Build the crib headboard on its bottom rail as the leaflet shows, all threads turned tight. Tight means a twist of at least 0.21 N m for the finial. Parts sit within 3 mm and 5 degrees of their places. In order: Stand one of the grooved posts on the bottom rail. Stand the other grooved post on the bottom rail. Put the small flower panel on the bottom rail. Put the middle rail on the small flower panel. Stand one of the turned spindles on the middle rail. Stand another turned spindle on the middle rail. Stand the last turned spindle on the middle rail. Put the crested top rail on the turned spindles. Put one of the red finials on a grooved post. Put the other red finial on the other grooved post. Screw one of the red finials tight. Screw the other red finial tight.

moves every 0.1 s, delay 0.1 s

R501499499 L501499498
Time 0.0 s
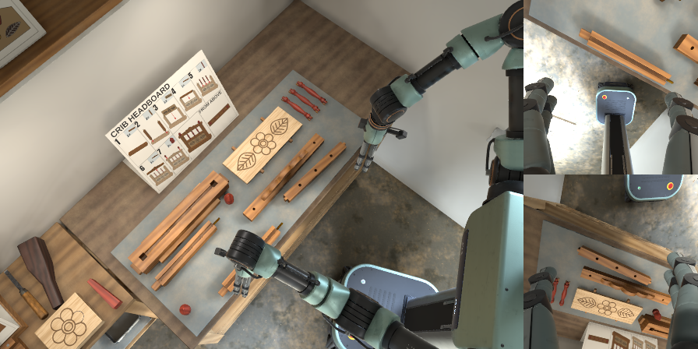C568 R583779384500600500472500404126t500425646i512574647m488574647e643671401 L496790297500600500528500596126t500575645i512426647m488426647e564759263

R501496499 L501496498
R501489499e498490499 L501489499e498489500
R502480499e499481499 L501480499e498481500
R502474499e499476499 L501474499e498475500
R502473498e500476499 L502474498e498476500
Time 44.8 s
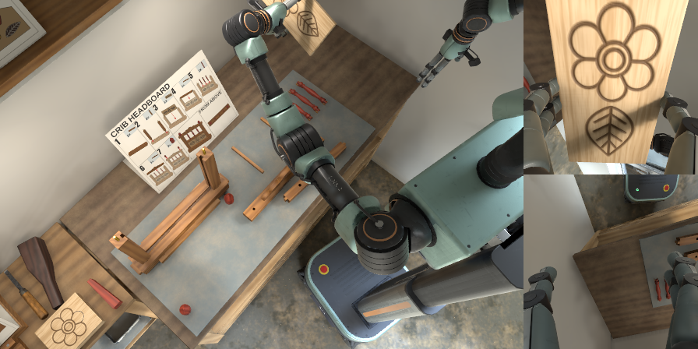C568 R639765441500600500419499441126t500425646i512574647m488574647e697656417 L526723457559547566547414520112t500566646i512437647m488437647e528731357

B499516545
B498519555
B498521563
B497524571
B498525575
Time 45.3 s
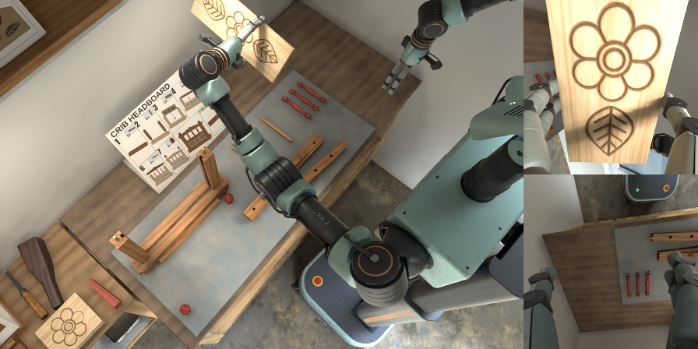C568 R605764434500600500432500426126t500425646i512574647m488574647e667656423 L490724427545546576541413528112t500566646i512437647m488437647e514732330

B497528581
B497528583
B497528582
B497527582
B497527579
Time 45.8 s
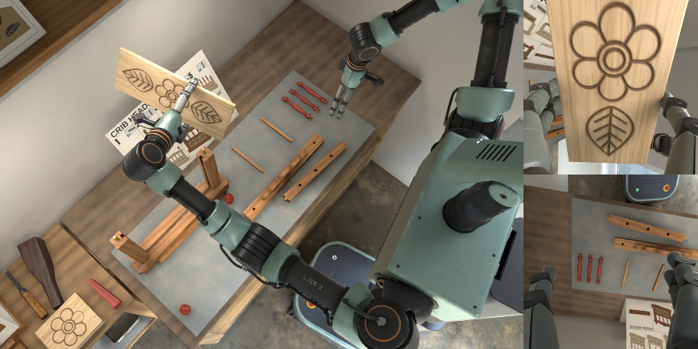C568 R560765413500600500457500410126t500425646i512574647m488574647e623656421 L453724373520547586531414539112t500566646i512437647m488437647e503732287

B497524572
B498522566
B498519557
B498516547
B499513538
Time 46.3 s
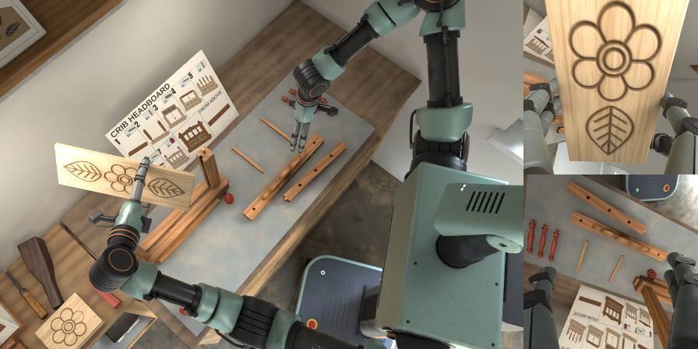C568 R531764389500600500478500403126t500425646i512574647m488574647e591656411 L436724326501546589522413545112t500566646i512437647m488437647e504732254

B500509528
B500505515
hold
hold
hold
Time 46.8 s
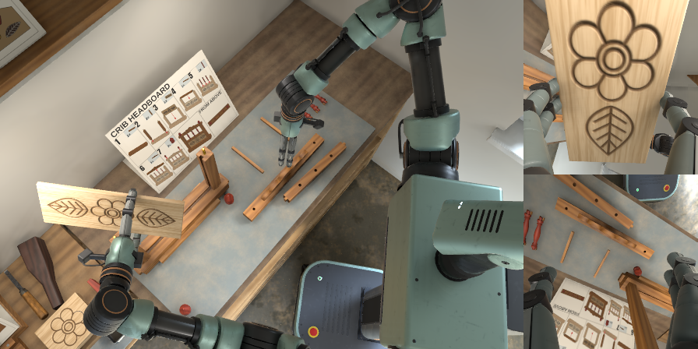C568 R525764383500600500483500401126t500425646i512574647m488574647e583656407 L433724315496546588519413546112t500566646i512437647m488437647e505732246

hold
hold
hold
hold
hold
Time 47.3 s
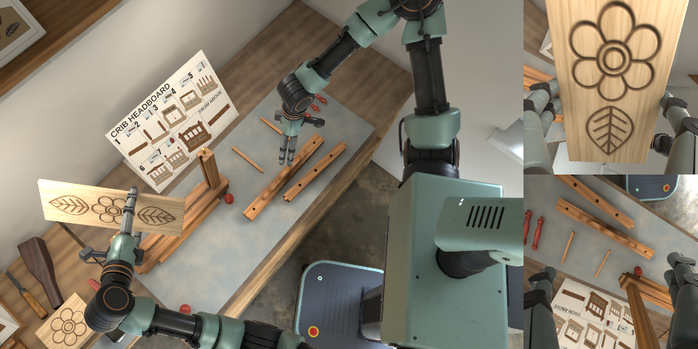C568 R525764383500600500483500401126t500425646i512574647m488574647e583656407 L433724315496546588519414546112t500566646i512437647m488437647e505732246

hold
hold
R500497499499503502500t500508500i500492500m500492500 L502497499501498501500
R497496498497507503500t500512500i500488500m500488500 L502497498501496502500
R495494498495511505500t500511500i500489500m500489500
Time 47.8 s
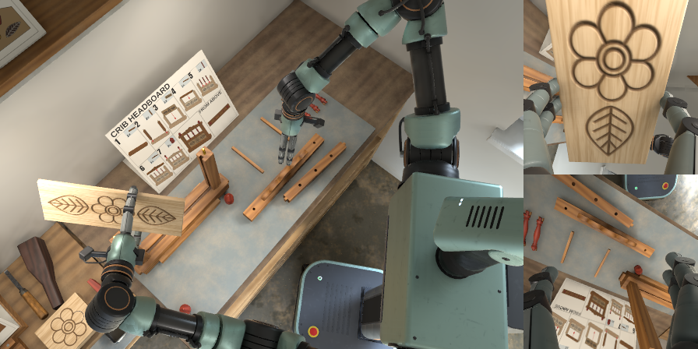C568 R524764383498600498479497402117t500432646i512566647m488566647e585658409 L433723315493546589519413546112t500566646i512437647m488437647e506733246

R492493498493515506500t500509499i500490499m500490499 Lt500472502m500524502
R490492498491517507500t500507500i500489500m500489500
R489491498490518508500t500506500i500489500m500489500
R488490496490518508500t500506500i500488500m500488500 L501498498
R487490496490518507500t500507500i500489500m500489500
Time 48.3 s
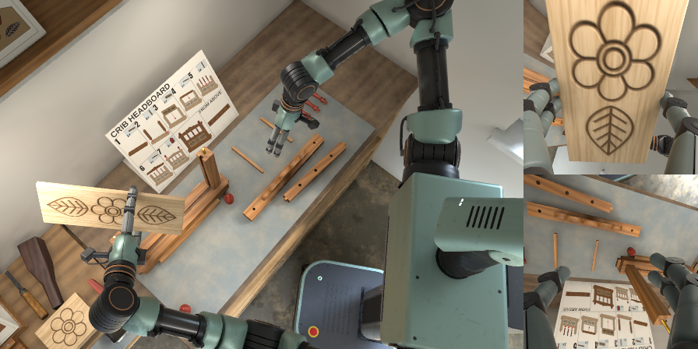C568 R518760381483597485453478415089t500444646i512550647m488550647e597675418 L433723315492546589519414546112t500566646i512437647m488437647e506734246

R486490496489518506500t500507500i500489500m500489500
R486490495488517506500t500508500i500488500m500488500
R486489495488517506500t500508500i500488500m500488500
R485489495487517506500t500509500i500488500m500488500
R484488494487517505500t500509500i500488500m500488500e501503500
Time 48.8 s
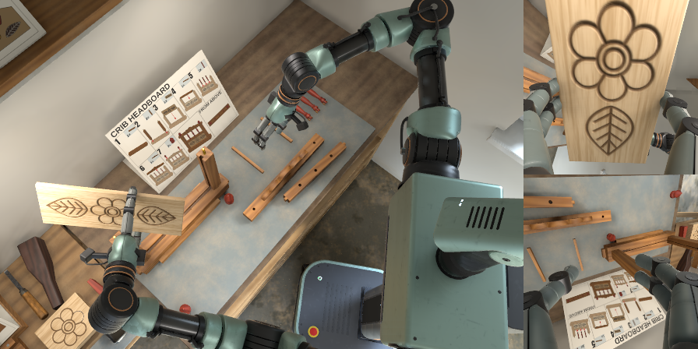C568 R509755379467590472433457440061t500455646i512533647m488533647e603695422 L433723315492546589519414546112t500566646i512437647m488437647e506734246

R483488492486516505500t500509500i500495500m500495500e496476496
R481486489486516504500t500512500i500495500m500495500e491459496
R480485488485515504500t500512500
R480484488485515503500t500502499i500496499m500496499
R479483489484515503500t500509498i500491498m500491498
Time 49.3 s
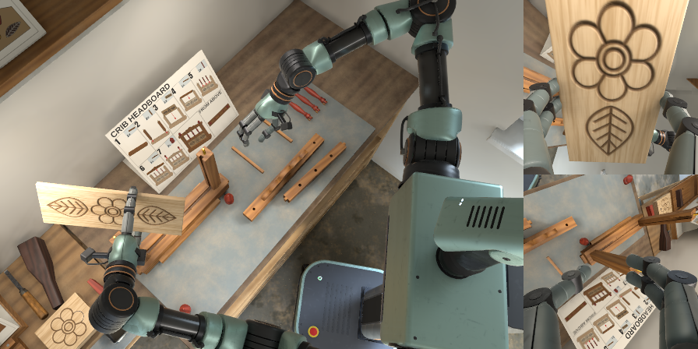C568 R498748374453579462423441473038t500470646i512525647m488525647e598677418 L433723315492546589519413546112t500566646i512437647m488437647e506734246

R479483489484514503500t500503499i500498499m500498499
R480483489484513502500t500510498i500495499m500495499
R482484490486512501500t500499501i500504501m500504501
R486486492489510501500t500500501i500504501m500504501
R494491495494505501500
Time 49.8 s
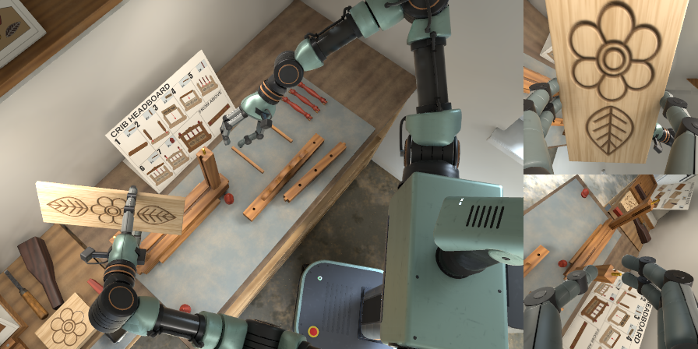C568 R486741370442568455422437507031t500474645i512523646m488523646e589662411 L433723315492546589519414546112t500566646i512437647m488437647e506734246

hold
hold
hold
hold
hold
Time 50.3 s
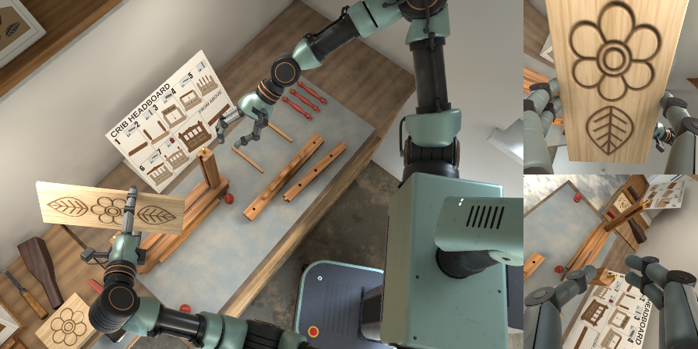C568 R485740369441566454423437509033t500474645i512525647m488525647e588661411 L433723315492546588519414547112t500566646i512437647m488437647e506734246

L501499498501500501500
hold
hold
hold
L502498499
hold
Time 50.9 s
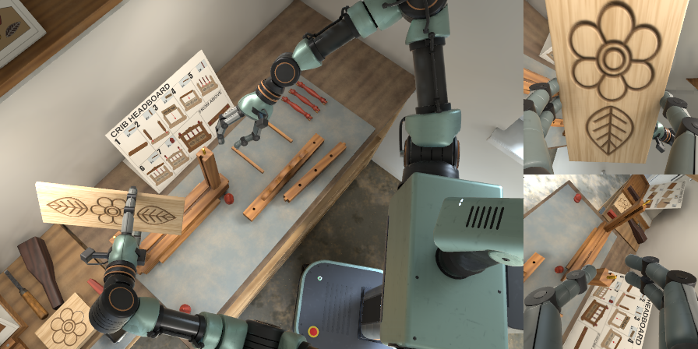C568 R485740369441566454423437509033t500474645i512525647m488525647e588661411 L433723315492545589519413546112t500566646i512437647m488437647e506734246

hold
L502497498
hold
hold
hold
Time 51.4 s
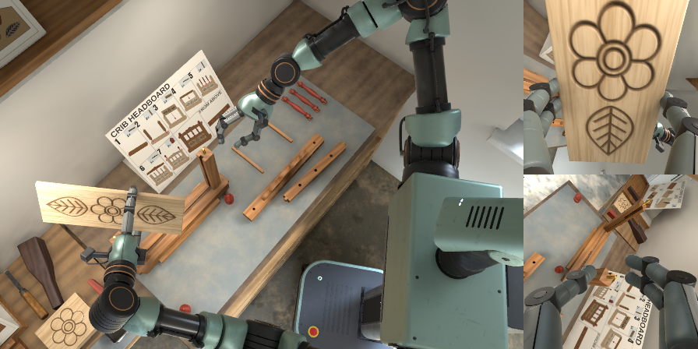C568 R485740369441566454423437509033t500474645i512525647m488525647e588661411 L433723315492545589519413546112t500566646i512437647m488437647e506734246

R503498499
R503497499
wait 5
L501499498
hold
hold
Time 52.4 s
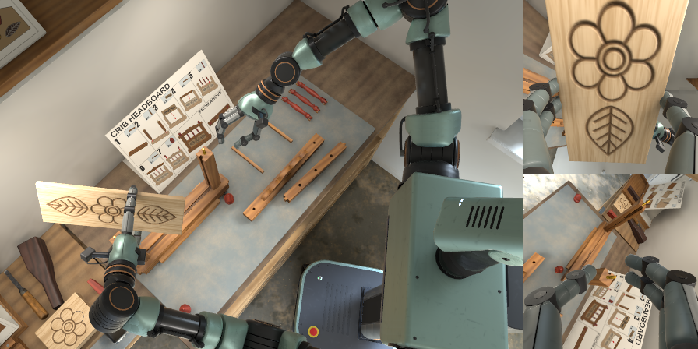C568 R485740369441566454423437509033t500474645i512525647m488525647e588661411 L433723315492545589519413546112t500566646i512437647m488437647e506734246

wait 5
R503497499
R503496499
L502498497
hold
hold
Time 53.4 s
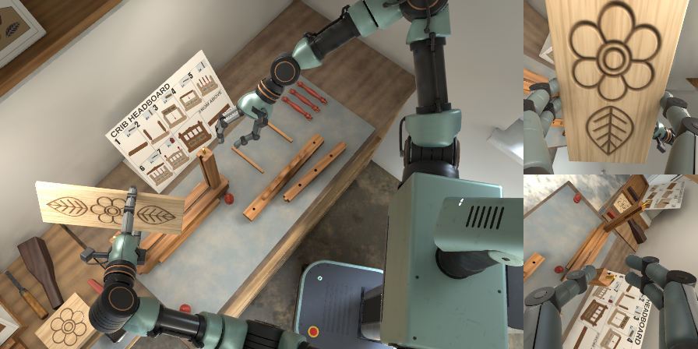C568 R485739369441566454423437509033t500474645i512525647m488525647e589661411 L433723315492545589519413546112t500566646i512437647m488437647e506734246

hold
hold
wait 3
R504497499
hold
R503497499500500500500
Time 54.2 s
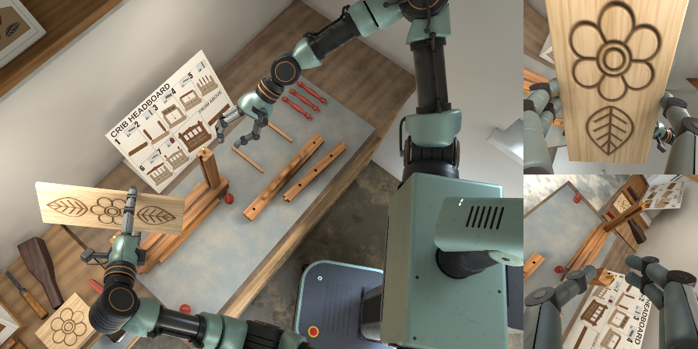C568 R485739369441566454423437509033t500474645i512525647m488525647e589661411 L433723315492545589519413546112t500566646i512437647m488437647e506734246

hold
R503498499
hold
hold
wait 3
R503499500500501500500
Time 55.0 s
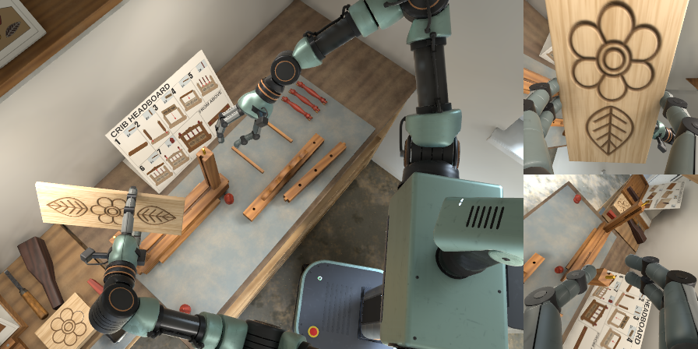C568 R485738369441566454423437509033t500474645i512525647m488525647e589661411 L433723315492545589519413546112t500566646i512437647m488437647e506734246

R501499502500502500500
R500499504500503499500
R499500507501505499500
R497500509501507499500
R496500512500508499500
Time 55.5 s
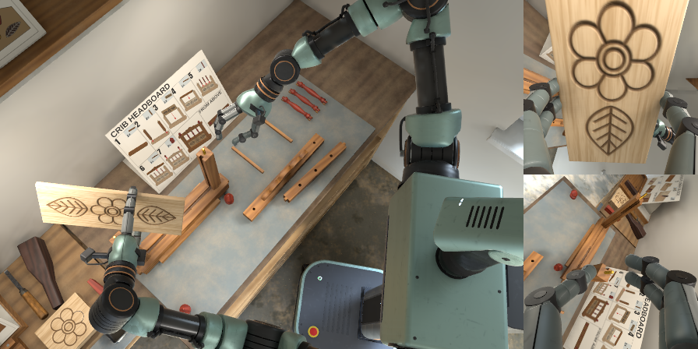C568 R483739372439567459423438514033t500474645i512525647m488525647e588660410 L433723315492545589519413546112t500566646i512437647m488437647e506734246

R494500514500509499500
R493500516500510500500
R492499517500511500500
R491498518500512500500
R490496519499513501500
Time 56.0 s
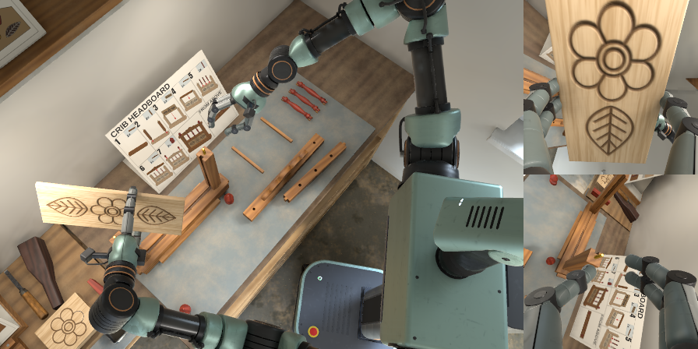C568 R478739382433568470426439528033t500474645i512525647m488525647e586659409 L433723315492545589519413546112t500566646i512437647m488437647e506734246

R489495520498513502500
R488494520498513503500
R487492519498514503500
R488491517496513504500
R487490516495512505500 Lt500473502i500523502m500525502
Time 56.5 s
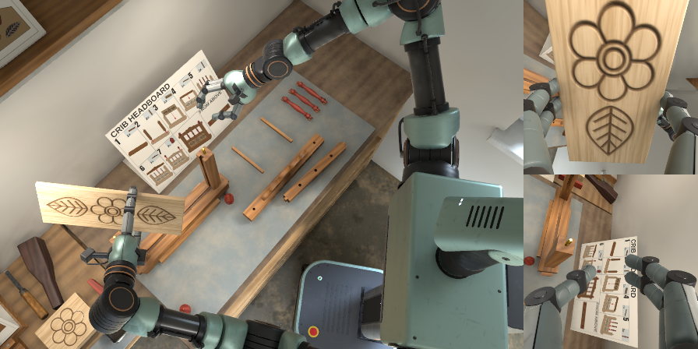C568 R470737393424563484438438548033t500474645i512525647m488525647e582657407 L433723315492545589519413546112t500566646i512437647m488437647e506734246

R487489515495512506500
R486487514494511507500
R488486510493509507500
R488486507491508507500
R488486504490506506500
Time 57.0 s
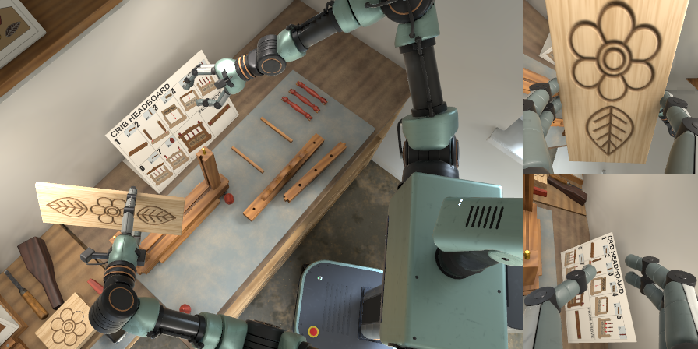C568 R461731400415553491455439565033t500474645i512525647m488525647e578656405 L433723315492545589519413546112t500566646i512437647m488437647e506734246

R488487502490504506500
R489487499489503505500
R490488497488503505500
R491489495488502504500
R492491493488500503500
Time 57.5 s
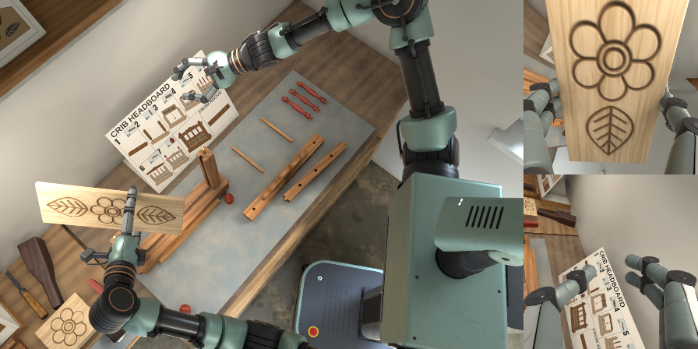C568 R454725400411543487464450579033t500474645i512525647m488525647e574655403 L433723315492545589519413546112t500566646i512437647m488437647e506734246

R493492491488499501500
R495493490488498500500
R496495489489498499500
R498497489489498498500
R499498488489498498500
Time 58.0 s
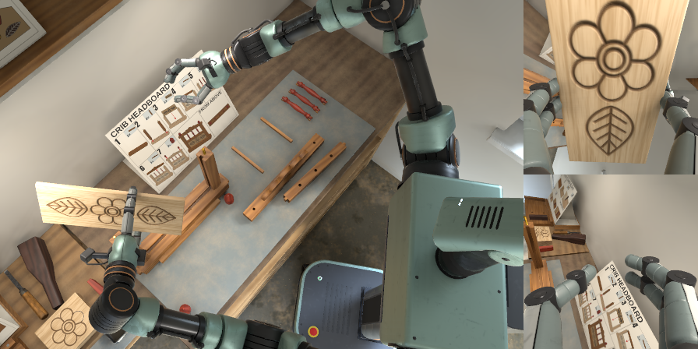C568 R451723396412540476461467586033t500474645i512525647m488525647e569654401 L433723315492545589519413546112t500566646i512437647m488437647e506734246

R500499489490497497500
R500500489491497496500
R501501490492497496500
R502501491493498496500
R503501492494498495500
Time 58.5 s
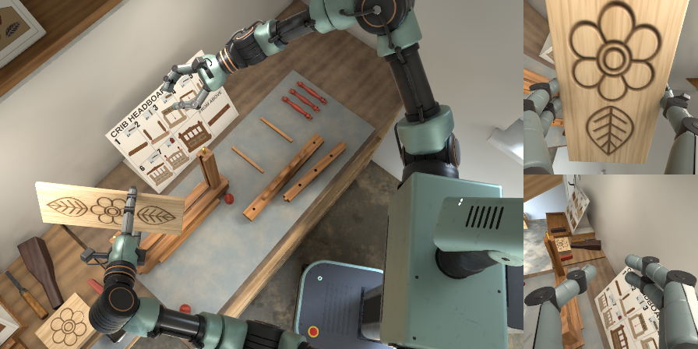C568 R451723391416541465455484588033t500474645i512525647m488525647e566654399 L433723315492545589519413546112t500566646i512437647m488437647e506734246

R502501493495499496500
R502501493496499497500
R503501494497499497500
R503500496498499497500
R502499497
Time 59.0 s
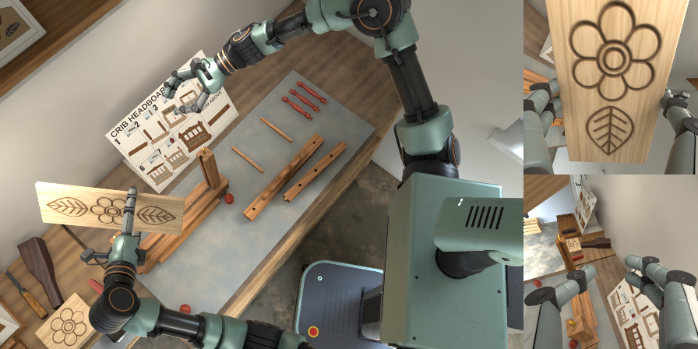C568 R451725388419544460453493588033t500474645i512525647m488525647e564654398 L433723315492545589519413546112t500566646i512437647m488437647e506734246

hold
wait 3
R502498498499500500500
R503497497
R503497497500500500500
hold
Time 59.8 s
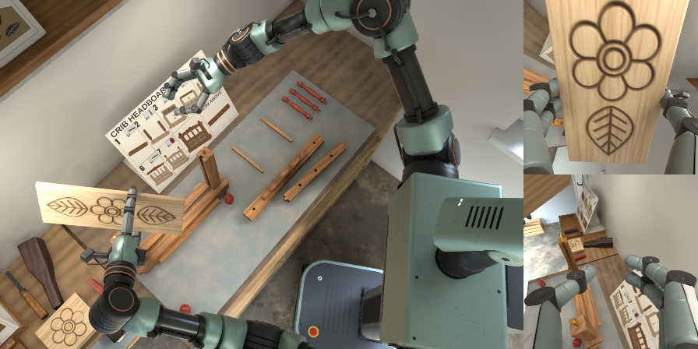C568 R451724388420544460453495588033t500474645i512525647m488525647e564654398 L433723315492545589519413546112t500566646i512437647m488437647e506734246

hold
R504500503500503499500
R507502509499507498500
R511504517497512496500
R515505523495516495500 L502498499
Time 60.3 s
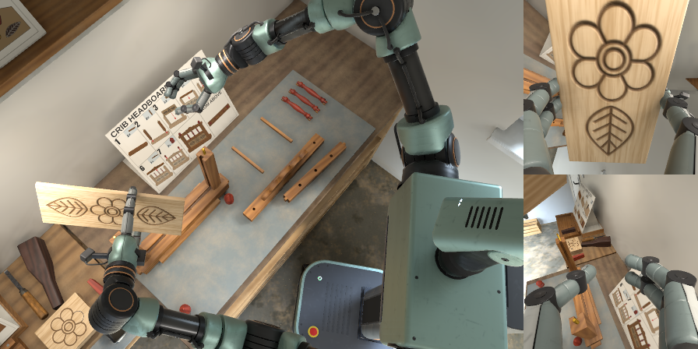C568 R453725390418545465458496591033t500474645i512525647m488525647e568655400 L433723315492545589519413546112t500566646i512437647m488437647e506734246

R519505526493519495500
R521505528492521495500
R522505526490522495500
R523505523489522496500
R522505518488520496500 L501498498500500501500
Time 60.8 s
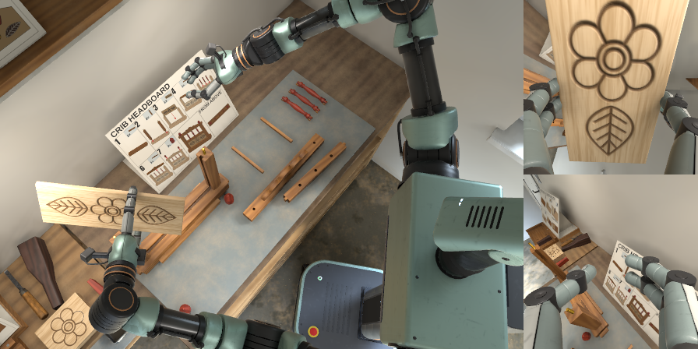C568 R462729405414549487493513599033t500474645i512525647m488525647e584662411 L433723315492545589519413546112t500566646i512437647m488437647e506734246

R522504515486519497500
R521504510485519497500
R521504506484518498500
R519504501483516498500
R517504496482515498500
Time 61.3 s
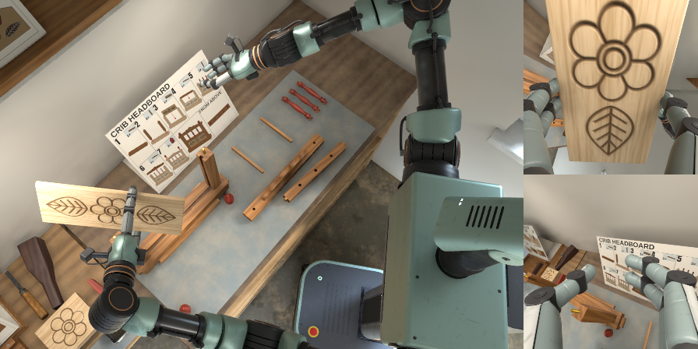C568 R472732412415553502526538589033t500474645i512525647m488525647e599679419 L433723315492545589520413546112t500566646i512437647m488437647e506734246

R514502491481514499500
R511500488482511500500
R508500488486507500500
R506500491491504500500e504530502 Le499498499
R505500491494503500500e501555501
